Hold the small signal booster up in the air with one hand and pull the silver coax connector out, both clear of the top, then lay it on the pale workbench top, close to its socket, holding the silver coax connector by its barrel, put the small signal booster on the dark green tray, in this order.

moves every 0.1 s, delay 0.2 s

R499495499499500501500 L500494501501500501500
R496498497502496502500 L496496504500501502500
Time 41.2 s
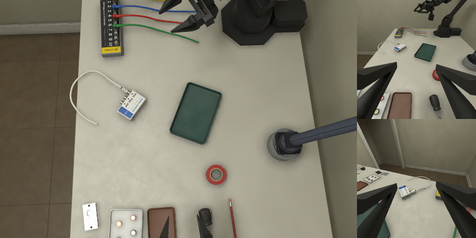C575 R496685368417528452451504587066 L509687238493546589600508504066

R491502492507490503500 L490501510498502502500
R485507487512484504500 L482507517496504502500
R481509484515480504500 L474514522493506502500
R480510483517479504500 L468518526492507502500
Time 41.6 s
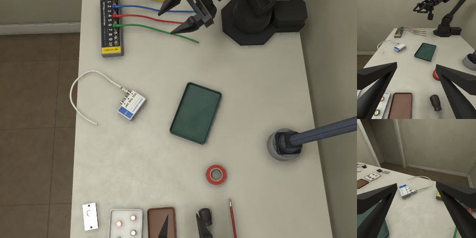C575 R495686367419529449447501585066 L508687239493547588600508503066

R479510483516478504500 L465521529491508502500
R479511482516479504500 L464522532490508502500
R479511482516479504500 L464523533490509502500
R479511482516479505500 L464523534489509502500
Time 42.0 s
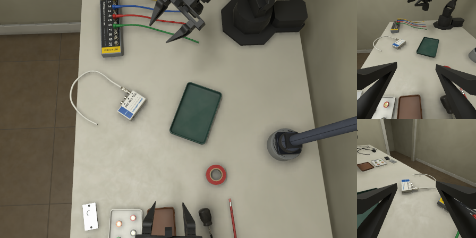C575 R489690362431536438430485569066 L499694246500555584600508495066

R479511483516478505500 L463522535489509502500
R479511483516478505500 L465521536490510502500
R479511484516478504500 L466521536490510502500
R479511484516479504500 L467522536490510502500
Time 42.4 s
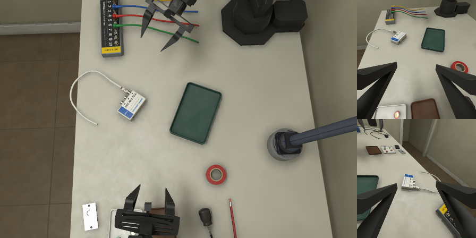C575 R484695356444546431417471548066 L488703256507565576599507485066

R479511484516479504500 L469524536490510502500
R480510483516479505500 L473525535490509502500
R481510483516478505500 L479526534491509503500
R481510483516478505500 L486526530492508503500
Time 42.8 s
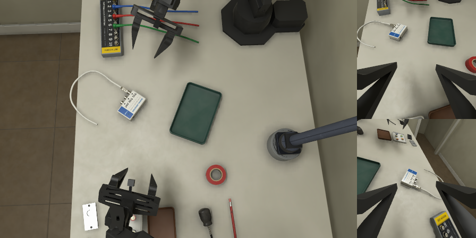C575 R478700352459556429410462522066 L478712266514573567596505474066

R480512484516478504462 L492524526493507502500
R480513484516479504500 L498520522494506502500
R481513484516479504500 L501515518495505502500
R482514484516478505500 L503510515497504502500
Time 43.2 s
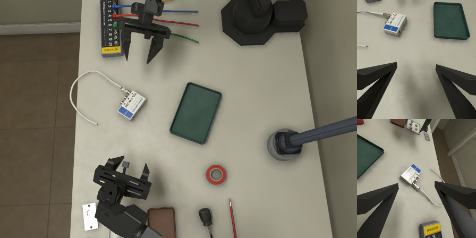C575 R472706346474569432410457490053 L474723275519580557594502465066

R483514484516478505500 L502505511498503502500
R484516485517478505500 L501501508
R484517485517478505500 L500496506
R486519486516478505500
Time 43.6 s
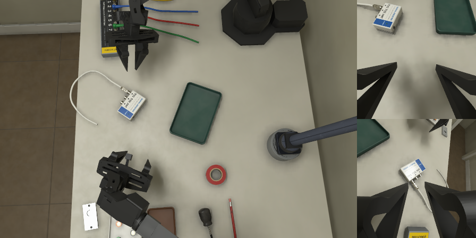C575 R467712342486579441417458463028 L475729278520583553592501462066

R487520487516478505500
R489521489516478505500
R490522491516478504500
R492519493515480504500
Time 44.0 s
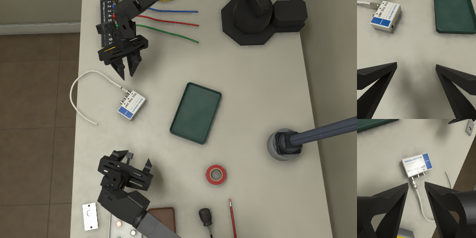C575 R464718339494588452428463441028 L475729279521583552592501462066

R494515494512483504500
R496508495508488504500
hold
R497497497502497502500
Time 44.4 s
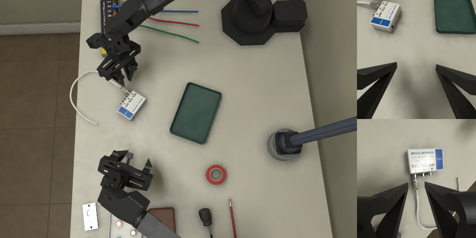C575 R462727338500594467444472422028 L475729279521583552592501462066

hold
hold
R498495498
R497506500498500502500
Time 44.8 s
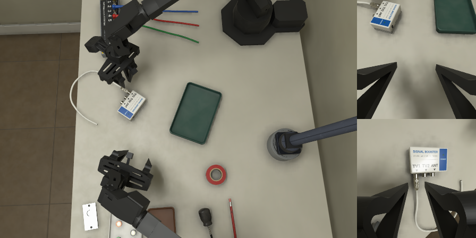C575 R462728337500595469446474420028 L475729279521583552592501462066

R496517501498501502500
R496527499497501502500
R496529496
R496523493
R495515493499500502500
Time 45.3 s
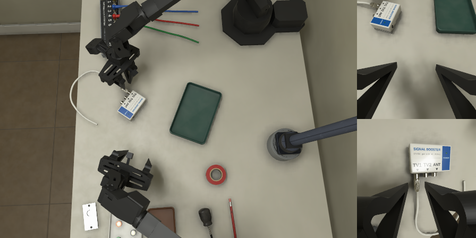C575 R462732337499595468447472420028 L475729279521583552592501462066

R496507493
hold
hold
hold
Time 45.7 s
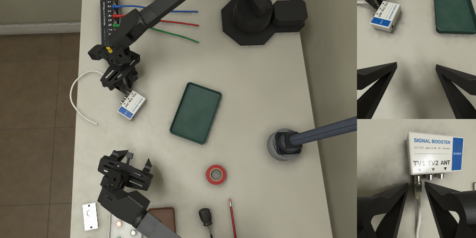C575 R461739336499594467446472421028 L475729279521583552592501462066

hold
R496494497499500502472
hold
hold
hold
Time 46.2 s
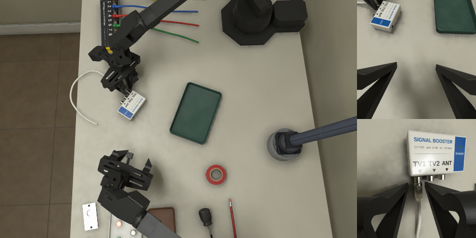C575 R461740336499594467446472421019 L475729279521583552592501462066

hold
hold
R498493491499499502500
R500492481499497502500
R505491468499495502500
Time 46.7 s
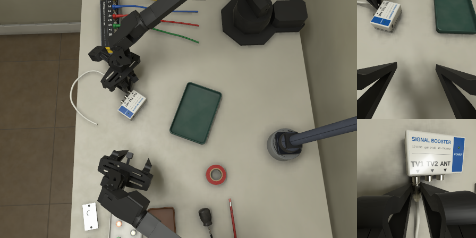C575 R461740336499594467446472421011 L475729279521583552592501462066

R510490456499493502500
R514490449499491502500
R516490446499491502500
R517491448499491502500
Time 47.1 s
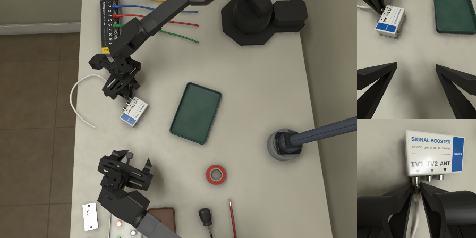C575 R464739326500594467451472418011 L475729279521583552592501462066

R517491452499492502500
R514491459499493502500
R510491467499494501500
R505491476
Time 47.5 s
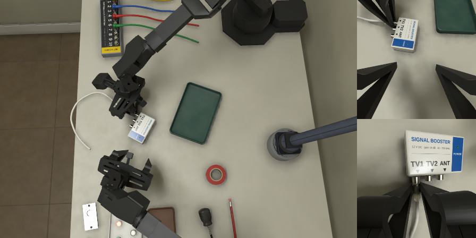C575 R469739313502595467457472414011 L475729279520583552592501462066

hold
R499491491498499502500
hold
hold
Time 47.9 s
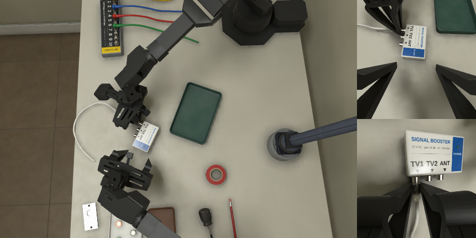C575 R471739307504595468461472412011 L475729279520583552592501462066

L500498513503502502500
L501505523504503503500
L503512531505503504500
L505515532
L504513527
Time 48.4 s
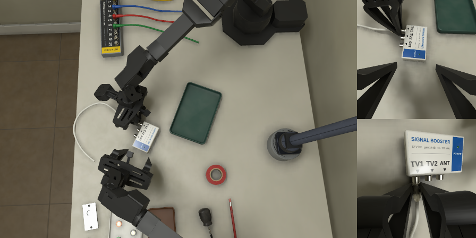C575 R471739307504595468461472412011 L475731280521583552592502461066

L502509520
L500502514
L499496509503500502500
hold
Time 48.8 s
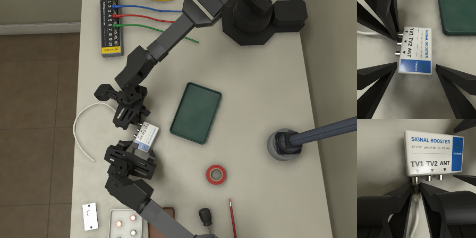C575 R471739307504595468461472412011 L477738288521582554591504459066

hold
hold
hold
L498490504502500502460
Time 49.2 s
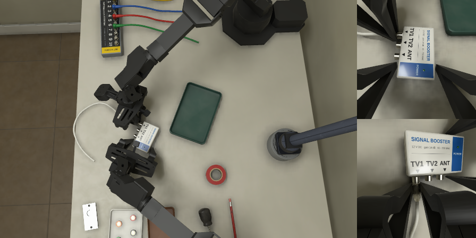C575 R471739307504595468461472412011 L477739289520582554591505459066

L498490504502500502460
L498490504502500501460
L498490504502500501460
L498490504502500501490
L498490504502500502490
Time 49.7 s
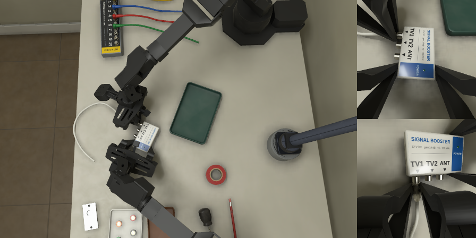C575 R471739307504595468461472412011 L477739289520582554591505459054

R498479496497500503500 L497477504502500502490
R497458495496500505500 L496454504503501504500
R500443496495501505500 L499436502503501505500
R507435496496502505500 L504426500504503505500
R513434494496503505500 L511423498505503506500
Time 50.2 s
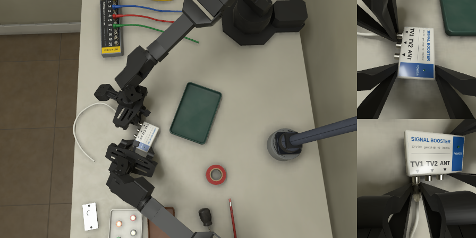C575 R471739307504594467461472413011 L477739289521582553591504459054

R518439492496503505500 L517427496506504506500
R521449491496503504500 L520437496506504506500
R520458492 L519447497
R515465494 L515454499
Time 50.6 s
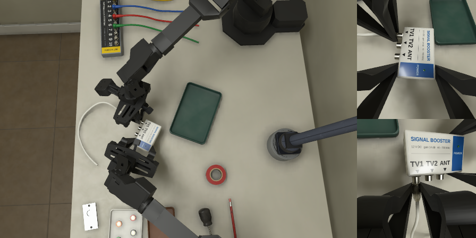C575 R476726305502594466458470414011 L481726288522582553590504456054

R509471496
L504463502505501505500
hold
hold
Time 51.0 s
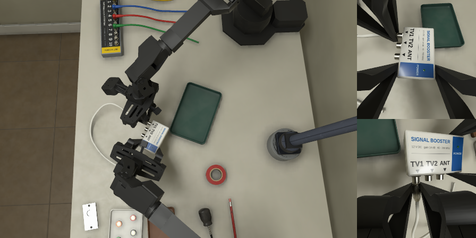C575 R480722304502594466457470415011 L485722286523582553589505454054

R490476503498500505500
R480476507498500506500
R468475509499500507500
R458477512499501508500
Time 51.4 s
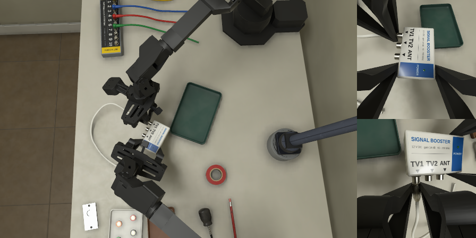C575 R481722304502594466457470415011 L486722286523582553589505454054

R452482516501502507500
R449485521501503507500
R446485527502504508500
R446484530 L513477509
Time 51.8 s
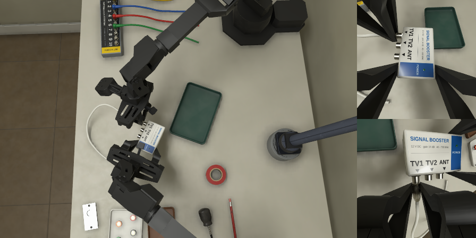C575 R476719303501594466461469413011 L483719285520581555591506459054

R467487517501502505500
hold
hold
R496491499
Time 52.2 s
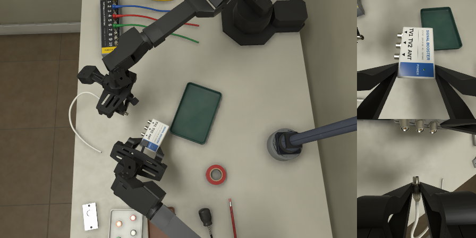C575 R462717310494595469459469414011 L485719286522581554589507454054

hold
hold
hold
R507488506498500501500 L510471509504500503500
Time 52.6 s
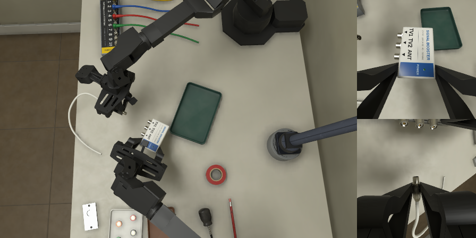C575 R462717311494595469459470414011 L485719286522581554589507454054

R517486514498500500500 L520467517505500503500
R527490523498500499500 L531467527506500503500
R531487528498500499500 L538467535
R534492531499501499500 L542472537
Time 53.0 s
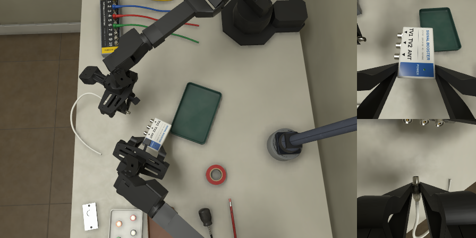C575 R465721313498596471458473413011 L488720288522581554589506454054

R535499532500501498500 L544476537506501503500
R535504532500501498500 L544479536506501502500
R533510530499500499500 L541480534
R527523525500500499500 L538483531505500501500
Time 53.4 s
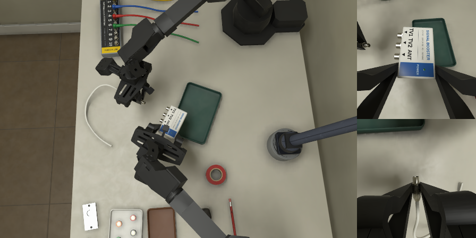C575 R476726323503596473457477413011 L501721298523581555589506454054

R519534520500501499500 L534485528504500501500
R510532512500501500500 L528486524
R504523506 L523489519503500501500
R501515502 L515489513
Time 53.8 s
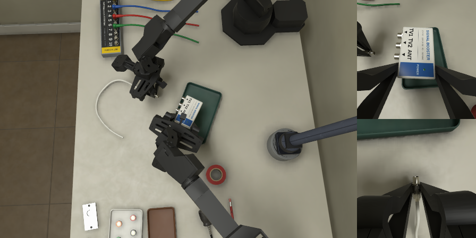C575 R485736331507597475456481412011 L512723307524580555588505454054

hold
R499503500 L503488504502500501500
hold
hold
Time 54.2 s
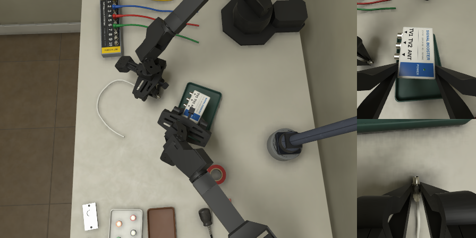C575 R486741332507597475455481413011 L517724311524580555588506453054

R500503500500500500519
hold
hold
hold
R502505505
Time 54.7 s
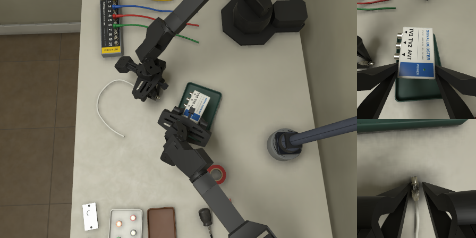C575 R485740330506596473455479413025 L517724310524580555588506453054

hold
R501502504
R498484499500499501500
R495464493499499503500 L500490502
R492443487 L499502500501501500500
R491426486 L499516498500501500500
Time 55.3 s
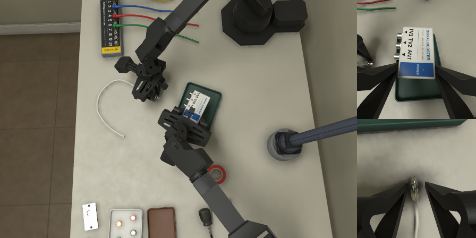C575 R485740331507596474455480413030 L517724310524580555588506453054

R495422504497499505500 L498528497499502499500
R501429527498499505500 L497534497
R505440547498500504500 L497531498500501499500
R508451560 L498526499
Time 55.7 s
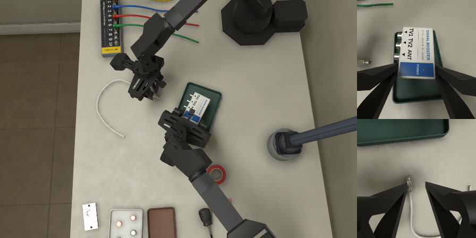C575 R485726330508597475456481412030 L517730310526581553587504451054

R510460564 L499518500
R510465562 L498511501
R510469553 L498505501
R509473543
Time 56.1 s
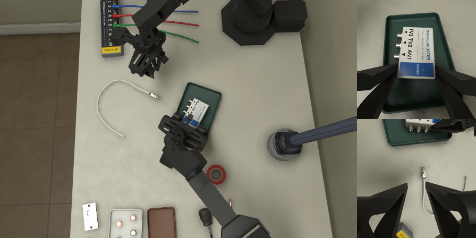C575 R486716344507597475456481412030 L517739309527581552587503450054

R507478528
R505483515499500503500
hold
hold
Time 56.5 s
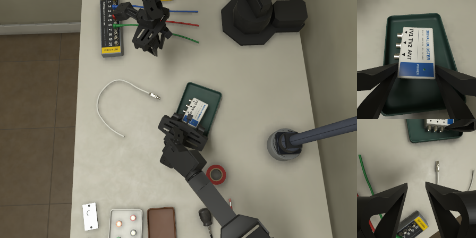C575 R489711359506597475456480413030 L516739310527580554587504451054

R501488501 L499506499499501501512
hold
hold
hold
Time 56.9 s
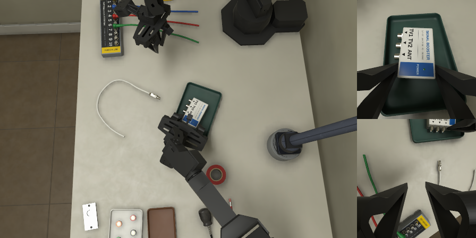C575 R489710360507597475456481412030 L516741309527580553587503451064

L499496501501500501500
L495482504502500502500
L492464507503500503500
L488441508504500504500
L487421506506500504500
L491412491506500504500
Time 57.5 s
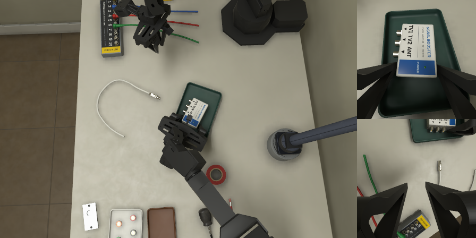C575 R489710360507597475456481412030 L516740309527581552587503451066

L497408473
L503417456
L509433445
L511446444
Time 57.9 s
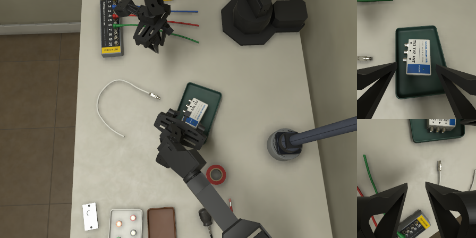C575 R489710360507597475456481412030 L514725307527580553587503451066

L512454446
L511459452
L510463459
L507469472504500502500
